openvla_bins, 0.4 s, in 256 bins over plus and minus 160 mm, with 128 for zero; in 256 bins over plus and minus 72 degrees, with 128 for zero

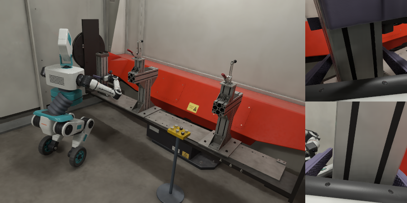R -616 -306 2591, -85 -28 45, 52 -32 79, 128. L -549 -215 2624, 91 -8 40, 40 41 -82, 128. Base. Camera 1043, 7 -91 -41

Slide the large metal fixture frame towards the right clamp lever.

126 130 124 128 128 128 255 126 129 125 128 128 128 255 128 128 128
